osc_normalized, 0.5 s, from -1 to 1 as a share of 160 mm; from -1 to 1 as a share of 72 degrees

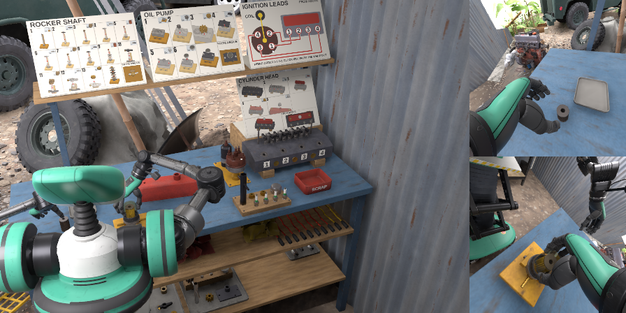R 485 -68 105, -1 -1 -100, -45 89 -1, 47, tips 15 17 124, 23 78 126, 4 80 125, -13 72 121, -28 73 109. L 504 227 108, 37 -27 -89, -59 -81 0, 63, tips 15 -8 125, 21 -86 126, 4 -85 125, -13 -86 122, -27 -87 110. Base. Camera -976 -265 1186, 85 -13 -51, -15 -99 0

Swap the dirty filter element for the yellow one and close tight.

[0.003, 0.022, 0.005, -0.003, -0.008, -0.720, 0.34, 0.000, 0.000, 0.000, 0.000, 0.000, 0.000, 0.000, 0.000, 0.000, 0.000, 0.000, 0.000, 0.000, 0.000, 0.000, 0.000, 0.000, 0.000, 0.000, 0.000, 0.000, -0.32, 0.000, 0.000, 0.000, 0.000, 0.000, 0.000, 0.000, 0.000, 0.000, 0.000, 0.000, 0.000, 0.000, 0.000, 0.000, 0.000, 0.000, 0.000]
